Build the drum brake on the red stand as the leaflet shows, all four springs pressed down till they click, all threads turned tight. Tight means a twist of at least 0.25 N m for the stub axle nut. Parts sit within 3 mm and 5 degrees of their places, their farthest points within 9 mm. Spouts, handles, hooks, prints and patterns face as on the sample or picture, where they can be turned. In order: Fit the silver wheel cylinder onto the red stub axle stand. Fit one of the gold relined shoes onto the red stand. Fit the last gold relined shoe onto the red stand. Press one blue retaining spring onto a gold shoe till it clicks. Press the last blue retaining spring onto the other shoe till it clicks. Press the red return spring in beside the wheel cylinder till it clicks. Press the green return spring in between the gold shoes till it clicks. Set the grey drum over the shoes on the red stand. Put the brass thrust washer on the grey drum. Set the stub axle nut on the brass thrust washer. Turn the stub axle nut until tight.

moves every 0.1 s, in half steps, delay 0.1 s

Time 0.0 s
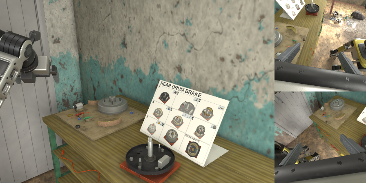C520 R420560446487563576599504513110e401579364 L352572553559564450430509429110e265582568

hold
R500494500 L500494500
R500480500e502482500 L500480500e500480500
R500466500e500464500 L500464500e500464500
R500460500e498458500 L500458500e500460500
R500464500e496462499 L500466500e498464500
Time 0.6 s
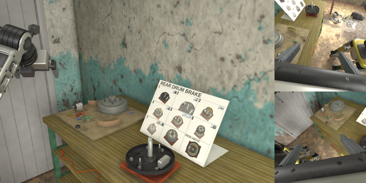C520 R420553446487563576599504513110e402572364 L352565553559564450430509429110e265575568

R500478500e496474499 L500480500e496476499
hold
hold
hold
hold
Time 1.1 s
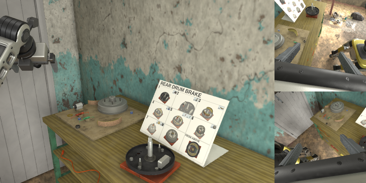C520 R420550446487563576599504513110e401569364 L352563553559564450430509429110e264572568

B501500501
B505500508
B514500522
R501500504 B524501538
L501502506 B532502551
R501500506 B538502561
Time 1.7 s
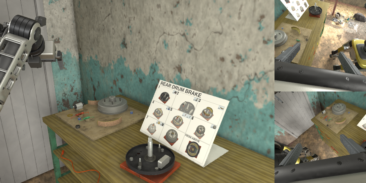C520 R424550461481563575598504521110e415569381 L348563562563564456437509423110e258572570

L498500502 B542502567
B544503569
B542503567
B538502562
R498500498 B532501552
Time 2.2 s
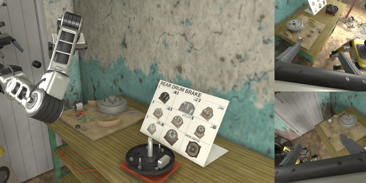C520 R429550509463564568589505545110e441569428 L330563587572564473458509410110e241572571

B524501539
B515501524
L501498496 B506500510
R501498494 L503498497
hold
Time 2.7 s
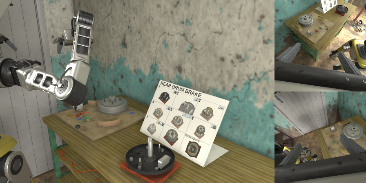C520 R428550528456564563584505554110e446569445 L321563595575564480468509406110e235572571

R500500498
hold
hold
hold
R507496514
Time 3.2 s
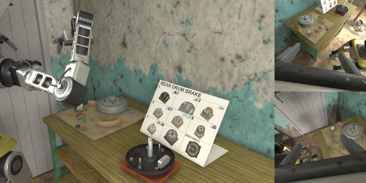C520 R428550527456563563584504554110e446569444 L321563595574564480467509406110e236572571

R514494530500502500500
R519510555498512500500
R520530576494524501500
R515544581492530500500
R511552580494532499500
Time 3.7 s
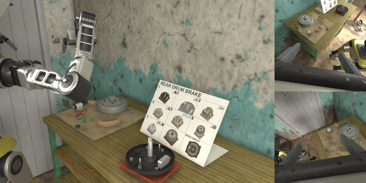C520 R432554541463565566590506544110e450564450 L321563595574564480467509406110e236572571

R506556577494532499500
R502560574494532501500e518482531
R501562572494532501500e522486540
R499564571494532499500e526488549
R495566569494532499500
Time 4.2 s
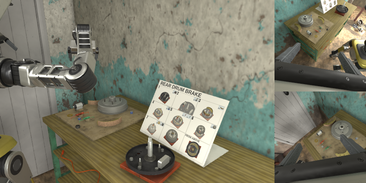C520 R433570561484570569599508515110e456559460 L321563595574564480467509406110e236572571

R492566566494532501460
R490566565494530501460
R488566563494530501460
R487568561494532499476
R485570558494532499500
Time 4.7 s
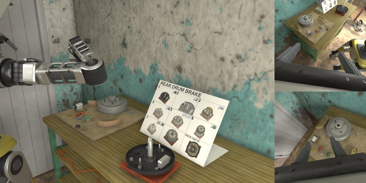C520 R430588579503575566599508486046e463564484 L321563595574564480468509406110e236572571

R483570558494532501500
R482570555494532501500
R478570553492532498500
R475572550492530498500
R472572545494530499500
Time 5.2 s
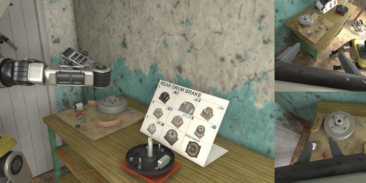C520 R425608594522579557590505457046e459578512 L321563595574564480468509406110e236572571

R471574541494530499500e459544583
R465574537494530501500e454540578
R461572530494530501500e450540571
R460564516494528499500
R462554504496522499500
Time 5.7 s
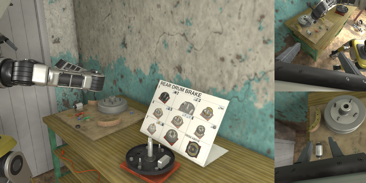C520 R415628604537582544574502433046e446590532 L321563595574564480467509406110e236572571

R472538496496514501500
R483522492498510502500e486504515
R493508494
hold
R500500500
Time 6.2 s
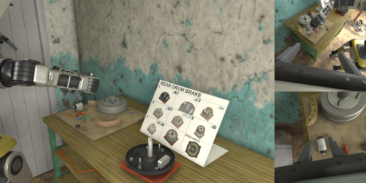C520 R410635603542583537567500425046e442592536 L321563595574564480467509406110e236572571

hold
R500504500
R500524500
R498544502500498500500
R498548502
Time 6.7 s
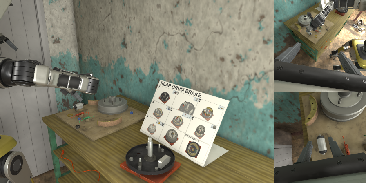C520 R410640603541583538567500426046e442594536 L321563595574564480467509406110e236572571

R500540500
R500530500
R500518500
R500510500
hold
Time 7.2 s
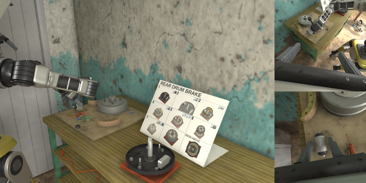C520 R410647604541583538567500426046e441597535 L321563595574564480467509406110e236572571

hold
R500500500500500500460
R500500500500500500460
R500500500500500500460
R500500500500500500490
R500498500500500500490
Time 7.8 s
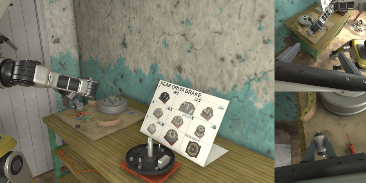C520 R410648604541583538567500426026e441597535 L321563595574564480467509406110e236572571

R500488500500500500490
R500474500
R500462500
R500454500
R500460500
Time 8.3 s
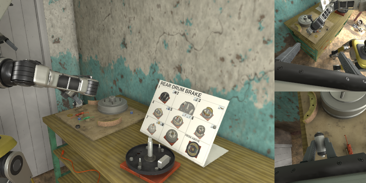C520 R410640603541583538568500426026e442594535 L321563595574564480467509406110e236572571

R500472500
R500486500
hold
hold
R506494493500506500500e503488503
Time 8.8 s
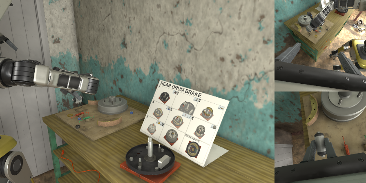C520 R410636603541583538567500426026e442593536 L321563595574564480467509406110e236572571

R514490481500514500500e508480500
R527488463500524500500e516474493
R538492449500532500500e523468487
R543492442498536500500e526464483
R544494440498538500500e523474478
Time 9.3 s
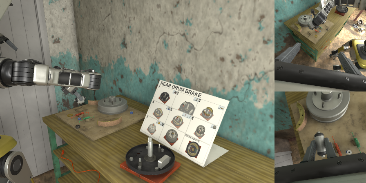C520 R418634593549583527548500412026e448585533 L321563595574564480467509406110e236572571

R544494440500538500500e524474475
R542496438500538500500e522478472
R542496440498538500500e521492468
R542498440498536500500e521502462
R542496440500536500500
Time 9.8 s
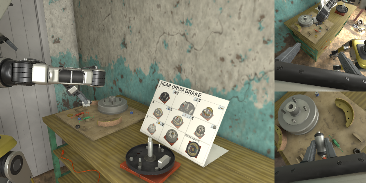C520 R430633576555583508515500401026e454582525 L321563595574564480468509406110e236572571

R540496439500538498500
R539496441500538500500
R539498441500536500500
R540496439498536500500
R540496439498536500500
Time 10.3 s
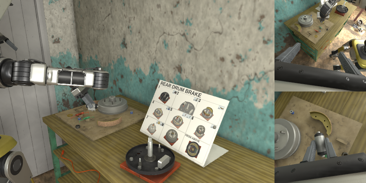C520 R441632560555583489480500402026e459580513 L321563595574564480467509406110e236572571

R539498441500536500500
R537498441500536500500
R537498441500538500500
R537498441500538500500
R537498441500536500500
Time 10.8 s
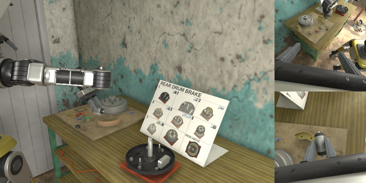C520 R452632544547583470447500415026e462575499 L321563595574564480467509406110e236572571

R537496441498536500500
R537496443498536500500
R535498442500536500500
R536498440500538500500
R537498441500538500500
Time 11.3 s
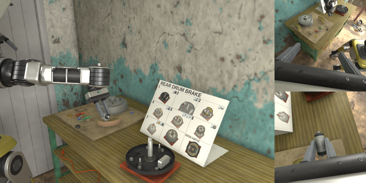C520 R462631527534583456421500439026e463567485 L321563595574564480467509406110e236572571

R537500443500536500500
R535498442498536498500
R535498444498536498500
R535498444500536500500
R535500444500536500500
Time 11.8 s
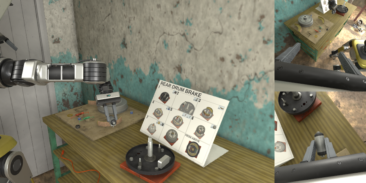C520 R472631512517583446405500470026e461560474 L321563595574564480467509406110e236572571

R535500444500536500500
R535500444500536500500e490488471
R537498445500536500500e489490473
R536500446500536500500e491492477
R534500446500536500500
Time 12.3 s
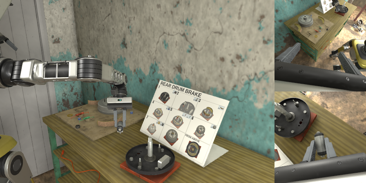C520 R482631496497583444400500504026e458557466 L321563595574564480467509406110e236572571

R534500446500536498500
R534502446500536498500
R536504446500536500500
R536504446498536500500
R536506448498536500500
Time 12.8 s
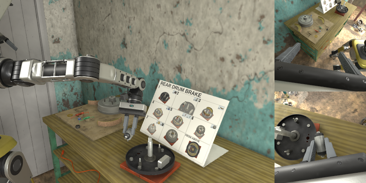C520 R492632481478583448408500539026e457556464 L321563595574564480467509406110e236572571

R533508452500536500500
R530512457500532500500
R524516464500526500500
R514516481500518500500
R506514493498512498500
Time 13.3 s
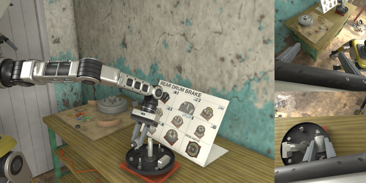C520 R499636471465583456422499562026e459559469 L322563595574564480467509406110e236572571

hold
hold
hold
R502506500
R504512501
R502514502500500502500
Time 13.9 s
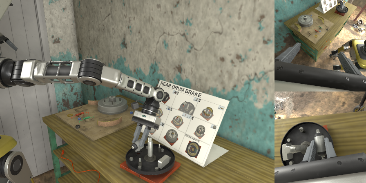C520 R500638471465583457423501564026e460560470 L321563595574564480467509406110e236572571

R500514502
R500514500
R500514500
R500514500
R500514500
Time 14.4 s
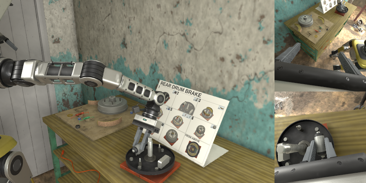C520 R500642471464582456423500564026e461562473 L321563595574564480467509406110e236572571

hold
hold
hold
R500502500500500500512
hold
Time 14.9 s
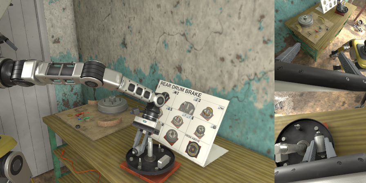C520 R500643471464583457423500564038e461562473 L321563595574564480467509406110e236572571

hold
hold
R500490500
R500474502
R493458513504494501500
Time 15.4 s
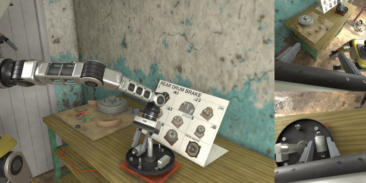C520 R500641472464583456423500564038e460561472 L321563595574564480467509406110e236572571

R485444532507480504500
R479446551509470506500e488482471
R474460564509466506500e494494482
R470474573509466506500e497500493
R469484577509468506500
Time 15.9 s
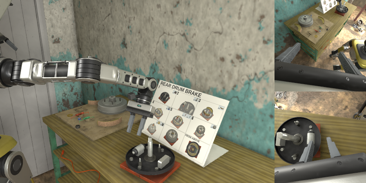C520 R494629486472585455409492541038e458557466 L321563595574564480467509406110e236572571

R467490579511468505500
R467494579511466506500
R467494577509466506500
R467496579509466506500
R467498579511468506500
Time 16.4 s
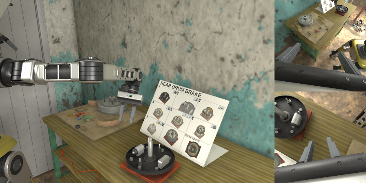C520 R484627507482588455402485510038e460560471 L321563595574564480467509406110e236572571

R468500581511468506500
R468502581509466504500
R467502579509466504500
R467502579511468506500
R467504579511468506500
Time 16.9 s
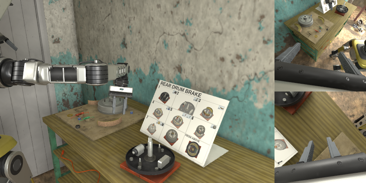C520 R475627529491591460405481477038e463565482 L321563595574564480467509406110e236572571

R466504581509466506483
R466504581509466504500
R466504581511466505500
R466506581511466506500
R466506581511468506500
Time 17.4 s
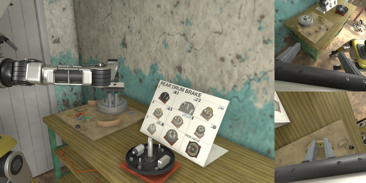C520 R465628551499594467418480446021e463572498 L321563595574564480467509406110e236572571

R466506581509468504500e492514558
R466506581509466504500e489508561
R466506581511466505500
R466508581511466506500
R466508581511466506500
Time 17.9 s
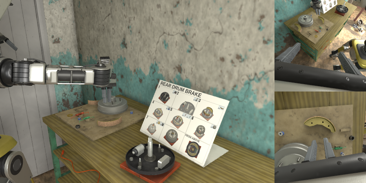C520 R456630573503597476441482421021e459575515 L321563595574564480467509406110e236572571

R464508580511468505500
R464508580511468505500
R464510580509466504500
R466510583509466504500
R464510580511466505500
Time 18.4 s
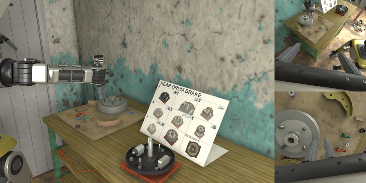C520 R446632595504599486470488406021e451578531 L321563595574564480467509406110e236572571

R464510580511466505500
R464510580511468506500
R464510582511468506500
R467512575509468504500
R469514565510472502500
